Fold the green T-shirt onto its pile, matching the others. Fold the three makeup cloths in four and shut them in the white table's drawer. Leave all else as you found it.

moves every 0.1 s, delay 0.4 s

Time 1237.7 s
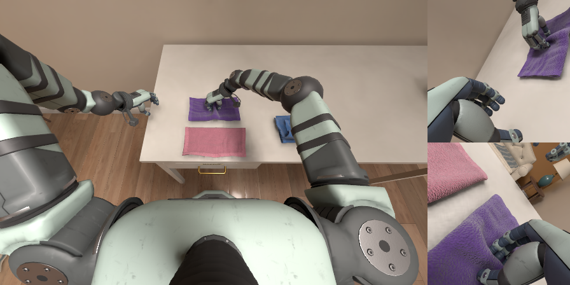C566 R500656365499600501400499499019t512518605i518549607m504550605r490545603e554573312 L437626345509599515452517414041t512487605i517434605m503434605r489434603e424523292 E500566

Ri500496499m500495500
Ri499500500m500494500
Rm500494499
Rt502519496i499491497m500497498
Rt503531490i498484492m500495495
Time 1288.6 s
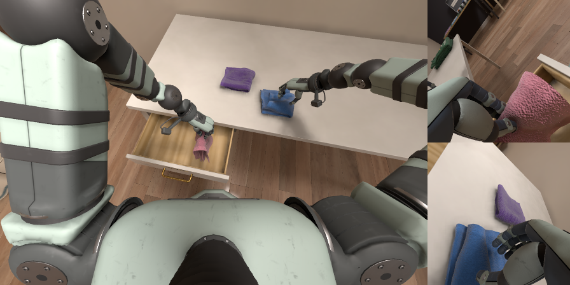C566 R575626354499600500429500570036t513515604i518564605m503564605r490564602e607539279 L492629315500600500402500521005t512475605i518457606m504458606r490461603e458522295 E500566

hold
hold
hold
hold
hold
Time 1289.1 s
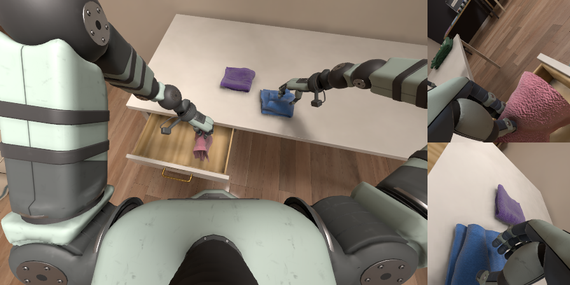C566 R575626354499600500429500570036t513515604i518564605m503564605r490564602e607539279 L491630315500600500402500521005t512475605i518457606m504458606r490461603e458522295 E500566

hold
hold
hold
hold
hold
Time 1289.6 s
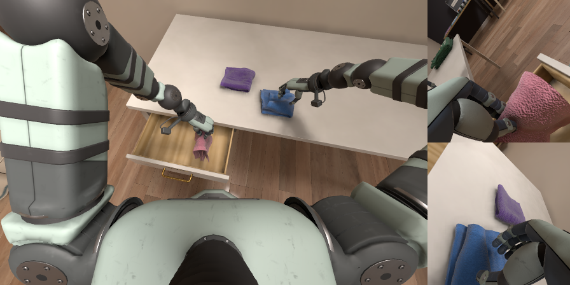C566 R575626354499600500429500570036t513515604i518564605m503564605r490564602e607539279 L491630315500600500402500521005t512475605i518457606m504458606r490461603e458522295 E500566

L497504500
L493509500
L489514501500500499500
L486517502500500498500
L483519503500500497500
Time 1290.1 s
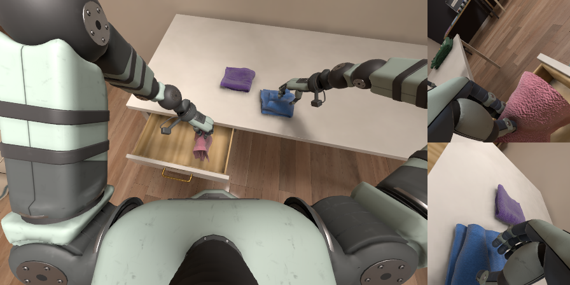C566 R575626354499600500429500570036t513515604i518564605m503564605r490564602e607539279 L491630315500600500402500521005t512475605i518457606m504458606r490461603e458523295 E500566

L481518502499500497500
L480515502499500498500
L479514503500500498500
L479513503500500498500
L479514503500500498500
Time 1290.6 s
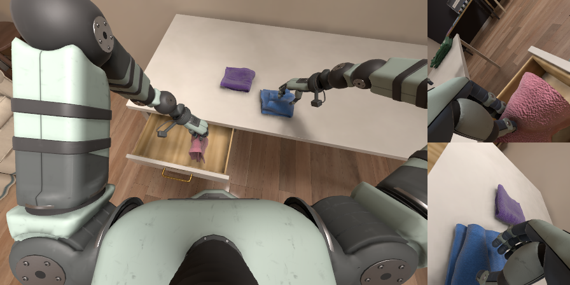C566 R575626354499600500429500570036t513515604i518564605m503564605r490564602e607539279 L485639317503600499402503521005t512475605i518457606m504458606r490461603e451532302 E500566

L479514504500500498500
L479513503499500498500
L479513503500500498500
L479514503500500498500
L480515503500499498500
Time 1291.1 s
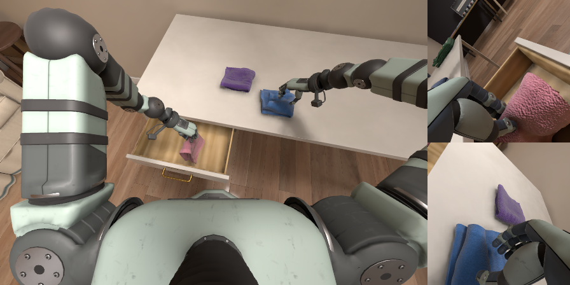C566 R575626354499600500429500570036t513515604i518564605m503564605r490564602e608539279 L474647319507600499402507521005t512474605i518457606m504458606r490461603e442540306 E500566

L480515503500499498500
L480515503500500498500
L480515503499500498500
L480515503499500498500
L480514503500500498500
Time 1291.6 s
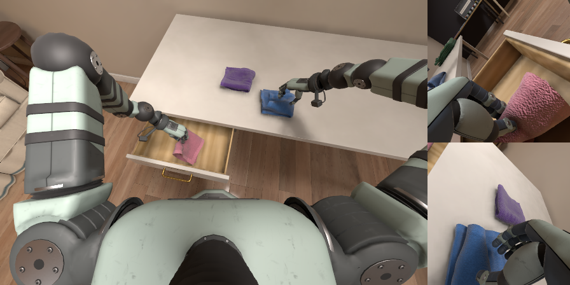C566 R575626354499600500429500570036t513515604i518564605m503564605r490564602e608539279 L463655321511599498403511520005t512474605i518457606m504458606r490461603e433550308 E500566

L480514504500500498500
L480514504500500498500
L480512503500500498500
L479511503
L482509502
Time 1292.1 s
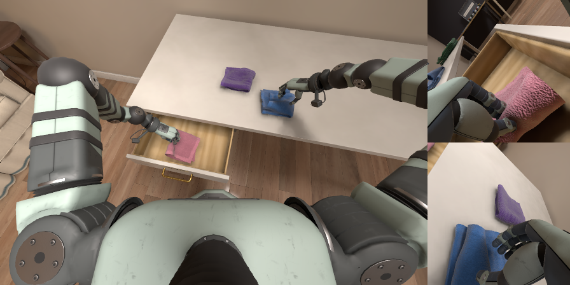C566 R575626354499600500429500570036t513515604i518564605m503564605r490564602e608539279 L452663323514599497403515520005t512474605i518457606m504457607r490461603e423561307 E500566

L488506502
L494502501
hold
hold
L500500499
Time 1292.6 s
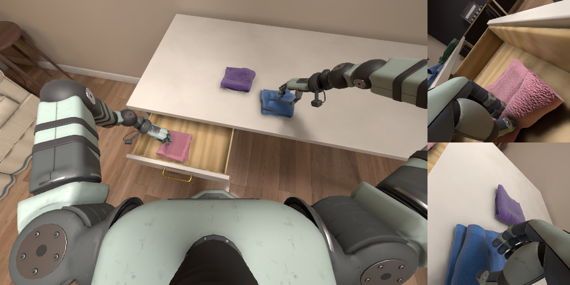C566 R575626354500600500429500570036t513515604i518564605m503564605r490564602e608539279 L442669325517599496404517520005t512474605i518457606m504457607r490461603e416570305 E500566

hold
hold
L501500499
hold
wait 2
L499500499500500501500t504466484i497520490m500510494r500498500
